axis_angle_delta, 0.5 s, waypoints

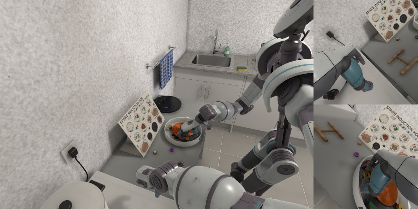R 451 19 827, 1 -4 -100, 96 28 0, 14, tips 24 34 133, 26 83 135, 9 54 90. L 521 501 955, 1 0 -100, -95 31 -1, 50, tips 21 -10 153, 21 -106 155, 8 -54 93. Base. Camera 301 879 1702, 33 -76 -56, -93 -37 -4

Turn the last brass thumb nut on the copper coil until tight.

right position: 0.1 0.3 -0.1; rotation: 0.01 0.03 1.00 59.7; gripper: 1.5; thumb: 0.0 -0.1 -0.1; index: 0.0 0.0 0.0; middle: 0.0 0.0 0.2
left position: 0.0 0.0 0.0; gripper: 4.9; thumb: 0.0 0.0 0.0; index: 0.0 0.0 0.0; middle: 0.0 0.0 -0.1
base: 0.0 0.0 0.0
